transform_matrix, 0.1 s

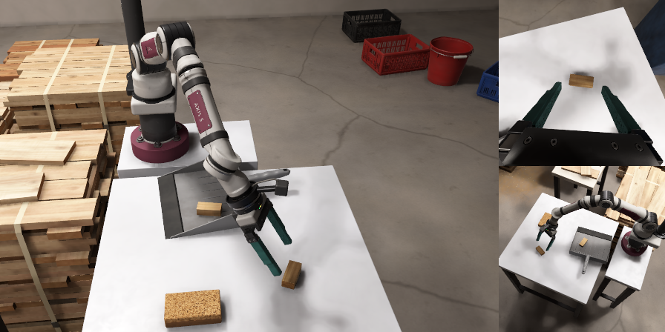R 278 -525 66, 46 -20 -86, -39 -92 0, 80. Camera 140 -1194 801, 8 80 -60, 99 -10 0
matrix: 0.794 -0.394 0.462 0.278 -0.339 -0.919 -0.201 -0.525 0.504 0.003 -0.864 0.066; gripper: 0.080

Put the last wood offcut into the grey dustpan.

matrix: 0.795 -0.393 0.462 0.280 -0.338 -0.920 -0.200 -0.526 0.503 0.003 -0.864 0.063
